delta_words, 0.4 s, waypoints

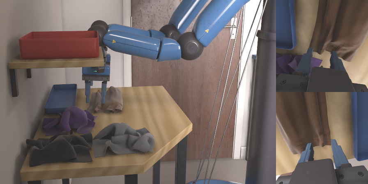R -170 351 1428, -6 100 -1, -100 -6 -8, 45. L -152 352 1187, -6 100 0, 100 6 7, 45. Base. Camera 402, 0 27 96, 100 0 0

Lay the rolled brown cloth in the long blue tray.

R right 29 up 17 near 8 tipnear 2 tipleft 3 open 28 L right 28 up 17 away 7 tipleft 3 open 27 B499500500
